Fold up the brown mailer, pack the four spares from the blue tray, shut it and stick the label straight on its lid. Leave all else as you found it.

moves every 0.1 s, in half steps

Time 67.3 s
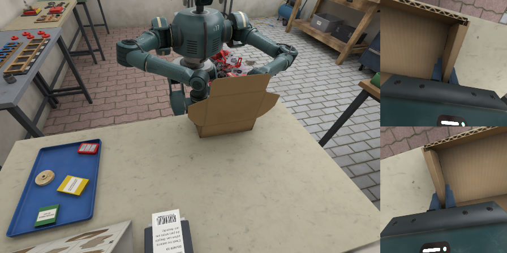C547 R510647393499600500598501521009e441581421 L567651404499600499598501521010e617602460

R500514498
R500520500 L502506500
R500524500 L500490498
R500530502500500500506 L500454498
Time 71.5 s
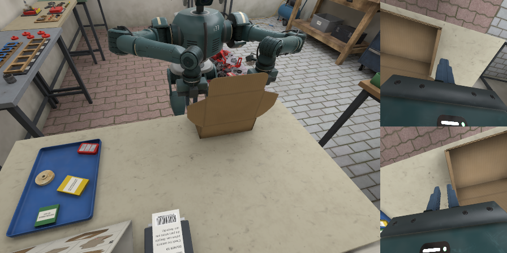C547 R500624392500600499599501517022e433571426 L575623411500600497596501527000e623587466

R388488495496514501540 L574496561494480501500
R384502496496514501540 L578498562494480501500
R384508496496514501540 L578498562494480501500
R384512494496514501540 L575498564494480499500
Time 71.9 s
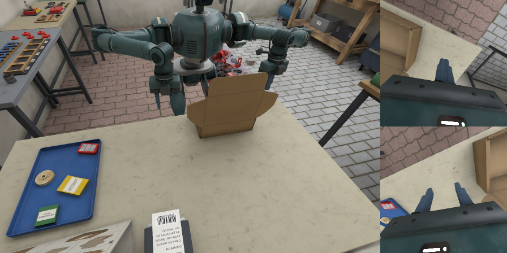C547 R475623391499600495600501507058e413575436 L591622424500600491591503541000e638588484

R385512491496514501540e433520554 L575500564494480499500
R385512489496514501532 L576498562492480500500
R386510485496516501500 L576498562492480500500
R390508471493520502500 L576498562494478501500
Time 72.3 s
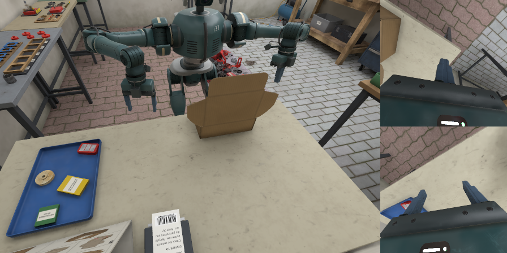C547 R450625388499600492600501495094e400580448 L607622438502599485584506554000e646591505

R400506463493522502500 L570500558494480499500
R440504475496514501500 L545500536496488499500
R480502491 L516500512
R499500498500500502500
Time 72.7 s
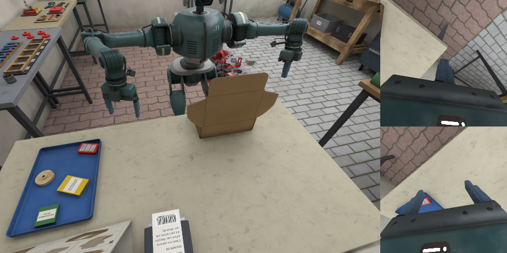C547 R436626383497599489599501485099e396583452 L617621446504598482578508562000e648592519

hold
hold
B501496503
B503490509
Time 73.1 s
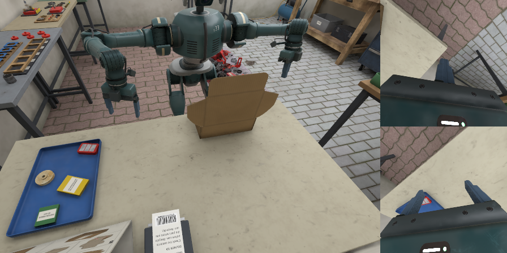C547 R436626383496599488599502485099e396583451 L617622447504598483578508562000e648592519

B504484516
B506478521
B507473525
B508469529
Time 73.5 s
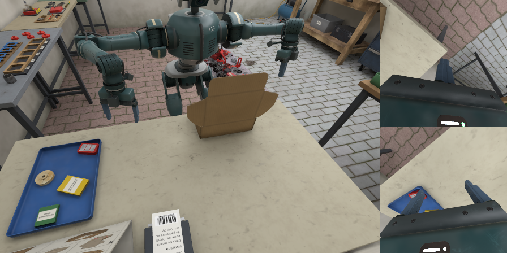C547 R436626374497599488600502491099e392583440 L613622448505598483574508567000e639592522

B509467531
B509466532
B509467531
B508470529
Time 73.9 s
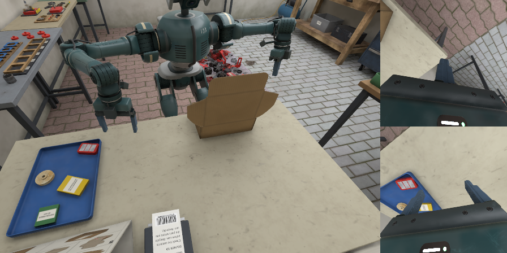C547 R438626360498599488600502501099e388583421 L606622451507598484568508573000e626592527

B508473526
B506477522
B504483516
B503490510
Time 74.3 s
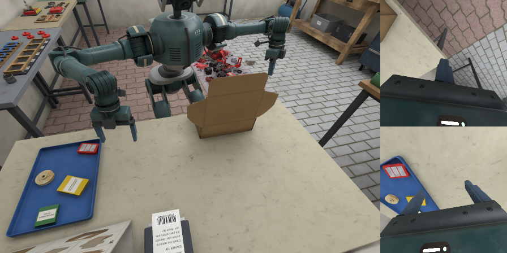C547 R439626350499599488600502508099e385583408 L601622452508598484562508578000e616592529

B501496504
hold
hold
hold
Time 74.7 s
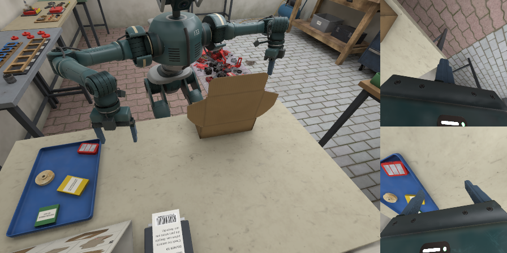C547 R440626349499599488600502508099e385583406 L601622452508598484562508578000e615592530

hold
hold
R463504476498508499500
R428510452496516500500
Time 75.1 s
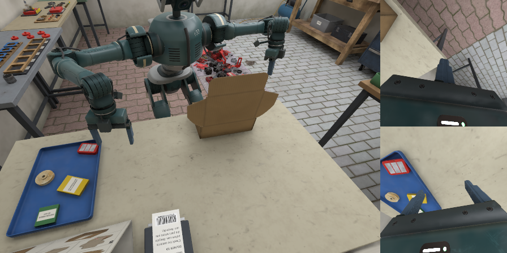C547 R434627346499599487600501504099e385583407 L601622452508598484562508578000e615592530

R412512444494518499500
R414510445494518499500
R413510442493518501500
R413512442493518501500
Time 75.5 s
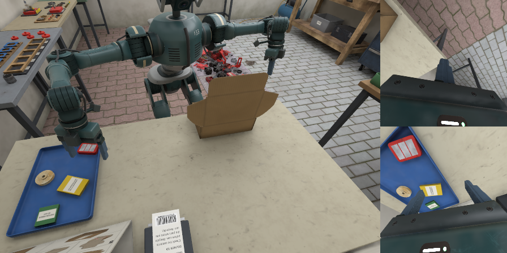C547 R415629333497599483600501491099e382586409 L601622452508598484562508578000e615592530

R412510444493518501500
R419508447493518501500
R452506467e507494495
R483502489497504501500
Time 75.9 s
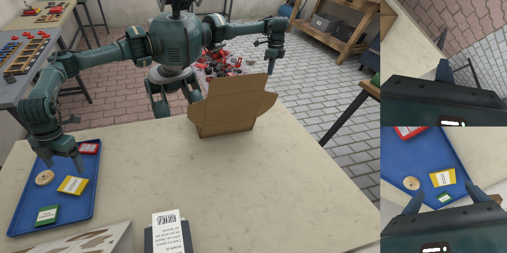C547 R402631324496598480598500481099e384586407 L601622452508598484562508578000e615592530

hold
R502500501
hold
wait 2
R502500501
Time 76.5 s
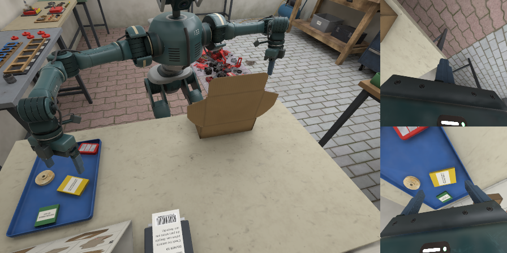C547 R402631324496598479598500480099e383586408 L601622452508598484562508578000e615592530

hold
hold
hold
R496536494500500500504
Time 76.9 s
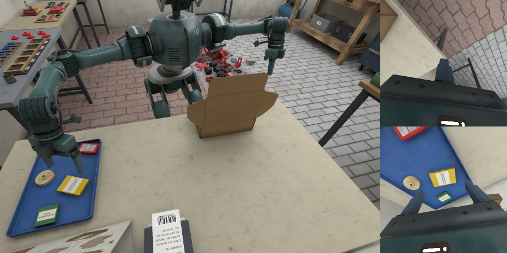C547 R402631324496598479598500480099e383586408 L601622452508598484562508578000e615592530

R494570486
R493582483
R497570485
R497554487
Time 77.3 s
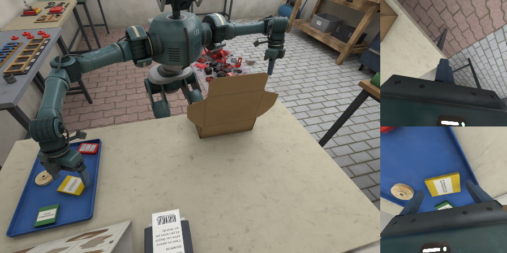C547 R401648321496598480598500480103e385589405 L601622452508598484562508578000e615592530

R497540492
R497520496
R501506498
hold
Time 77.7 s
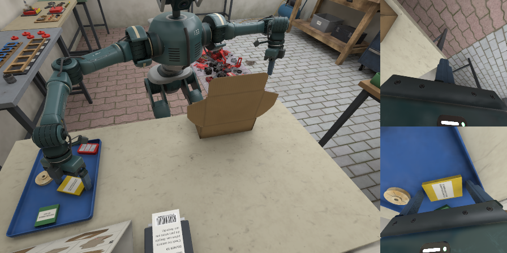C547 R401652320496598480598500480103e386591404 L601622452508598484562508578000e615592530

R500500500500500500497
hold
R500498500500500500497
hold
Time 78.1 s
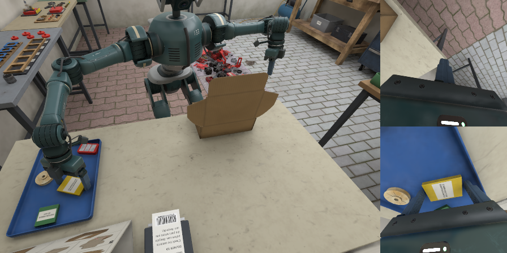C547 R401652320496598480598500480097e386591404 L601622452508598484562508578000e615592530

R500500500500500500497
hold
R500500500500500500497
hold
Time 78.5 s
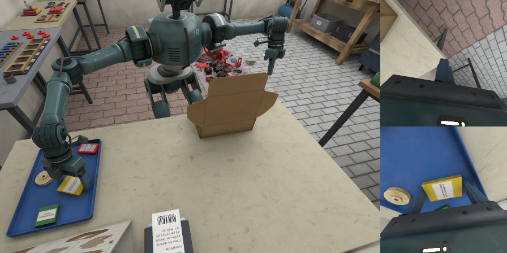C547 R401652320496598480598500480091e386591404 L601622452508598484562508578000e615592530

R500500500500500500497
hold
R500500500500500500497
hold
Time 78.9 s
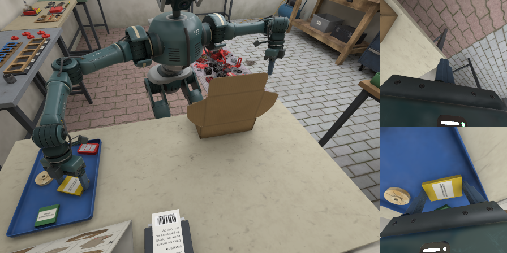C547 R401652320496598480598500480084e386591404 L601622452508598484562508578000e615592530

R500500500500500500497
hold
R500500500500500500497
hold
hold
R500500500500500500497
hold
R497500501
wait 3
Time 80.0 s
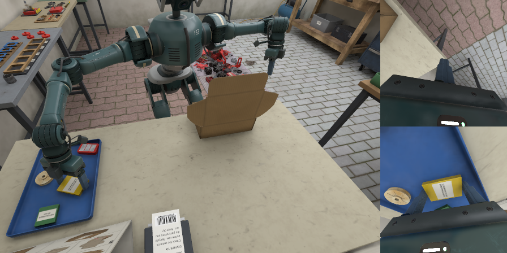C547 R401652320496598480598500480084e386591405 L601622452508598484562508578000e615592530

R505458503
R516418513
R546418537500498500500
R574444562
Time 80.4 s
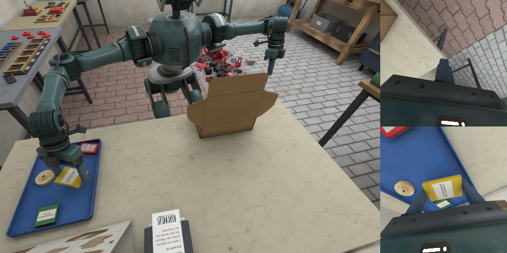C547 R405639324496598479598500481084e384588407 L601622452508598484562508578000e615592530

R592470576501498498500e477492524
R600486582501496498500
R602496586
R603496584503496499500
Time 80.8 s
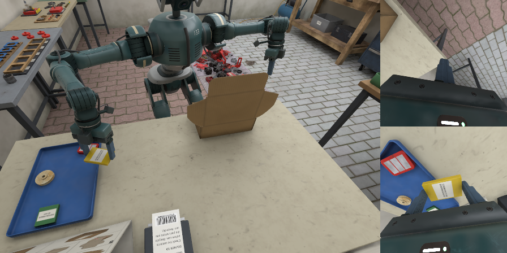C547 R426634341496598479599500483084e380587411 L601622452508598484562508578000e615592530

R602494581503492499500
R602490581501492498500e519480485
R605482580501490498500e530474477
R607476577503488499500
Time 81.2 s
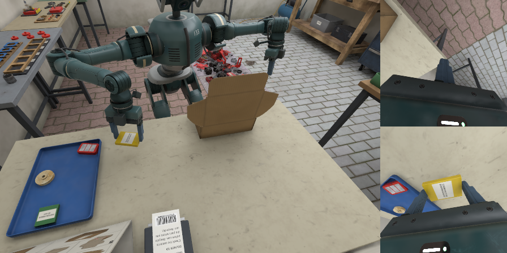C547 R448631359498598479599500489084e384584408 L601622452508598484562508578000e615592530

R607476577503486499500
R605476576501484498500
R605480576500480500500
R606486574502476501500e577462463
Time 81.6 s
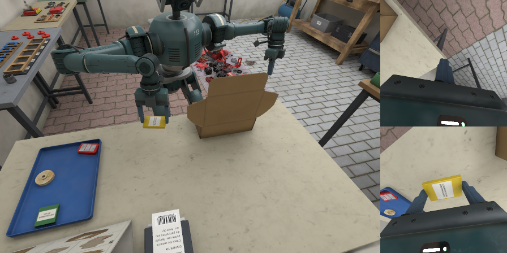C547 R470626375500598479600501501084e396578399 L601622452508598484562508578000e615592529

R610490570503478499500e590460465
R615492565501484498500e601462469
R615492561501490498500e612466474
R617492557501492498500
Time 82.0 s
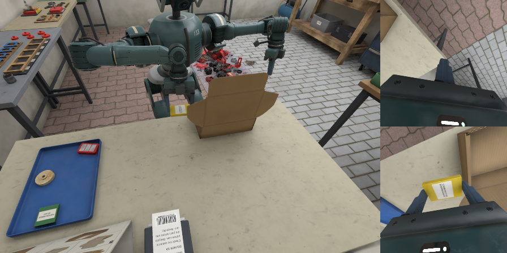C547 R491625388502598479599501513084e418569393 L601622452508598484562507578000e615592530

R617500557501492498500
R613512555500492500500
R602536550500494500500
R586566542501494498500e597520504
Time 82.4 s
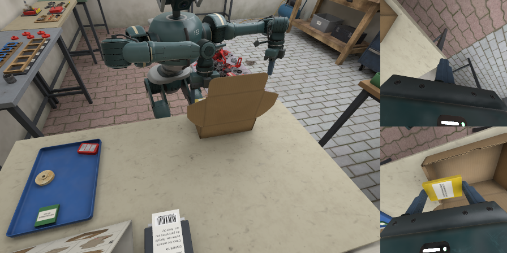C547 R519627402503598480598501519084e445568391 L601622452508598484562508578000e615592530

R549594523
R516606508
R500592500
R498566499498500499510
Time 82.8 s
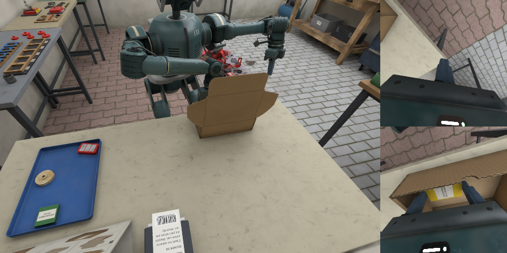C547 R525648405504598480598500520084e455577390 L601622452508598484562508578000e615592530

R498536499
hold
hold
hold
hold
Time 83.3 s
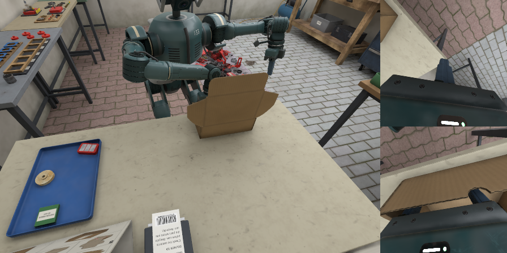C547 R525652405504598480598500520094e455579390 L601622452508598484562508578000e615592530

R500458500
R498416499
R486396493500502500500
R467398485500506500497e452448507
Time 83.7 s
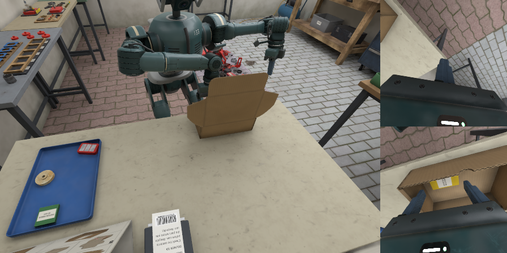C547 R524638405504598479598500520094e452572391 L601622452508598484562508578000e615592530

R435424469500512500500e423464501
R404458455502516501497e395484498
R388488447502518501500
R385502448500518500497
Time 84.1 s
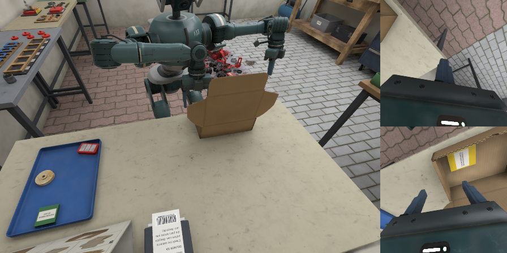C547 R505627396502598480600500509088e431568391 L601622452508598484562508578000e615592530

R387508449499518502500
R388508447499518502497
R388508447499520502500e392524530
R387508445500522500497e398528538
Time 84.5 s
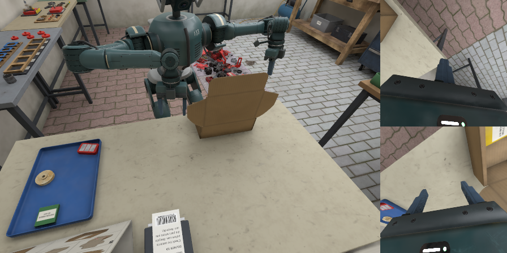C547 R481628384499598479600500495082e406573396 L601622452508598484562508578000e615592530

R387506445502522501500e407532542
R388504443501524503497e420536542
R390502444499526502500e430532545
R390500442499526502497
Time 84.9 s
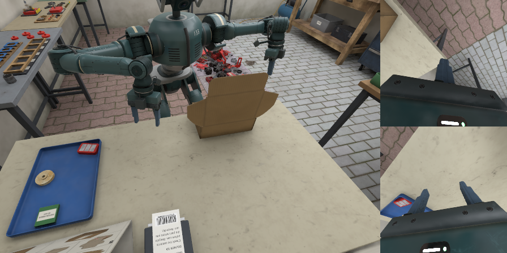C547 R459629374496598480598500480076e387581405 L601622452508598484562508578000e615592530

R390498442499526502500
R390496439499526502500
R390496439499526502500
R390496439500526500500
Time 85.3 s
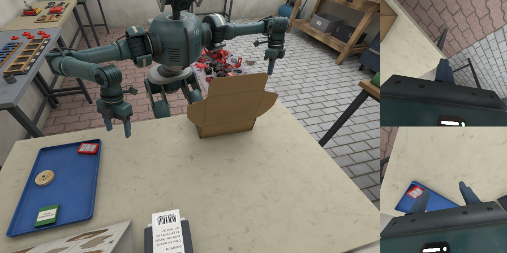C547 R432628359491598481591500459073e377587414 L601622452508598484562508578000e615592530

R390498442499522502500
R390500444499518502500
R388502443499516502500
R388504443499514502500
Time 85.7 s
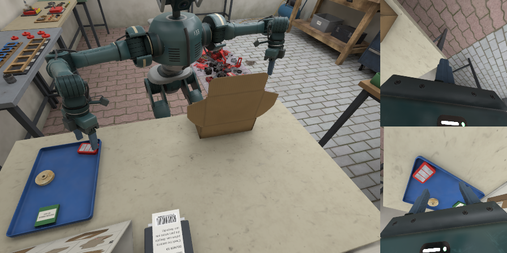C547 R408628347489598483584500446073e374590418 L601622452508598484562508578000e615592530

R389506445497510501500
R388508447497508501500e505494494
R386508446499508502500e513488484
R396506449499508502500e520484479
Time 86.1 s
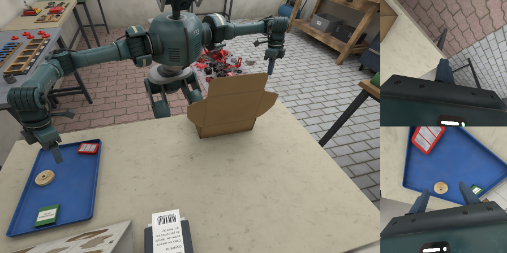C547 R383630335488598484580500440073e375589417 L601622452508598484562508578000e615592530

R438504468
R480500486
hold
hold
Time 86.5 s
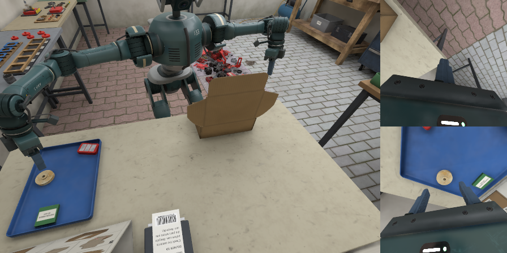C547 R375631331487598484579500438073e377588414 L601622452508598484562508578000e615592530

hold
hold
hold
R503498499
hold
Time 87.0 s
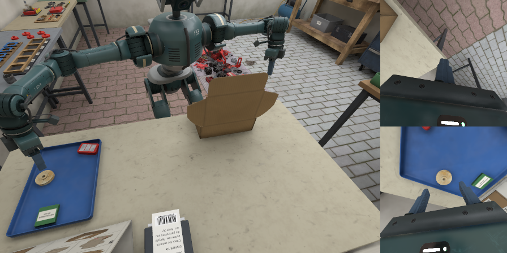C547 R375631331487598484579500438073e377588414 L601622452508598484562508578000e615592530

hold
hold
R495536493500500500503
R489570486
R487582486
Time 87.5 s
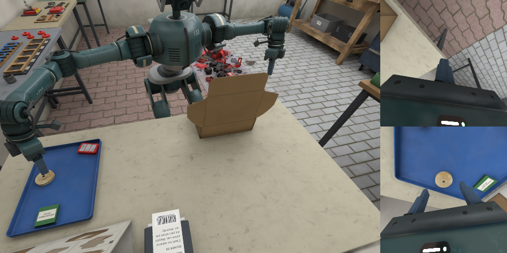C547 R374638329487598484579501438076e378589413 L601622452508598484562508578000e615592530

R488572487
R491554491
R495538493
R497520496
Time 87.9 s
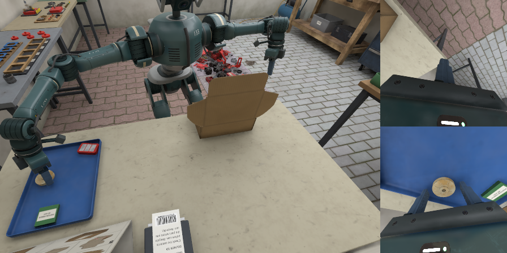C547 R372651327487598484579500438076e379591411 L601622452508598484562508578000e615592530

hold
hold
R500498500500500500497
hold
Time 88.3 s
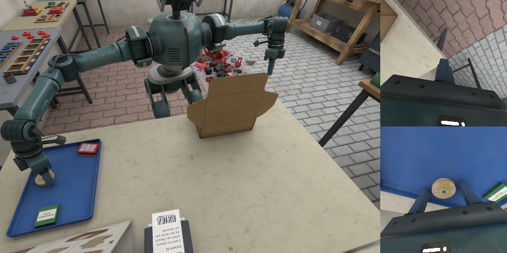C547 R372651327487598484579500438073e379591411 L601622452508598484562508578000e615592530

R500500500500500500497
R500500500500500500497
R500500500500500500497
R500500500500500500497
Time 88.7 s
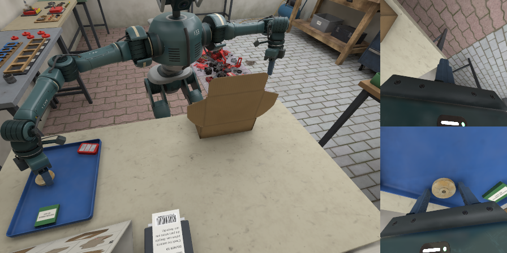C547 R372651327487598484579500438068e379591411 L601622452508598484562508578000e615592530

R500500500500500500497
R500500500500500500497
R500500500500500500497
R500500500500500500497
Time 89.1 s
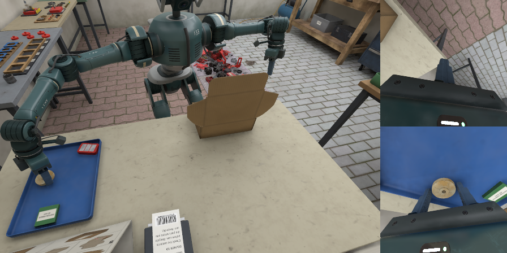C547 R372651327487598484579500438061e379591411 L601622452508598484562508578000e615592530

R500500500500500500497
R500500500500500500497
R500500500500500500497
R500500500500500500497
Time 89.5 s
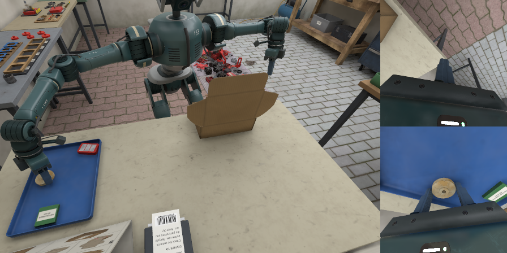C547 R372651327487598484579500438055e379591411 L601622452508598484562508578000e615592530

R500500500500500500497
hold
R500500500500500500497
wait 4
R499500502
hold
hold
hold
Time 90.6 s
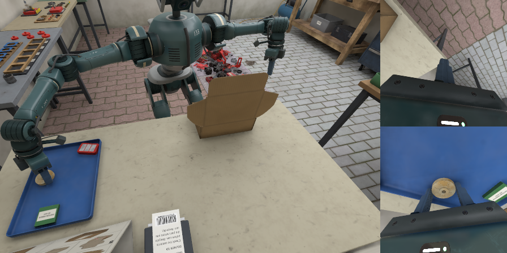C547 R372651327487598484579500438055e379591411 L601622452508598484562508578000e615592530

R507460504
R521422508
R555418524500498500500
R586440542500496500500
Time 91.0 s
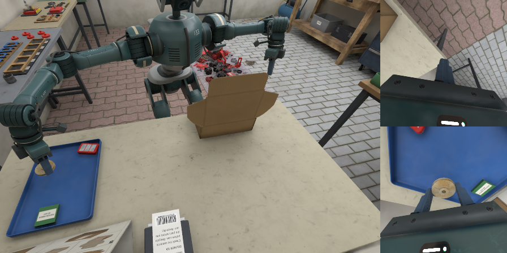C547 R380637331487598484579500439055e377590413 L601622452508598484562508578000e615592530

R607460550500496500500
R614474554500496500500
R618486555501496498500
R618492555501494498500
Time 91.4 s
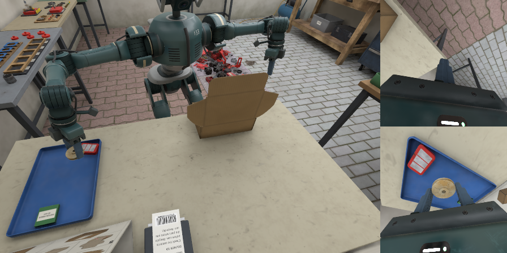C547 R404632343487598482581500442055e374590417 L601622452508598484562508578000e615592530

R619494558503494499500e509488491
R619494558503494499500e515480483
R619492558501492498500e524478474
R618494560501490498500e528476472
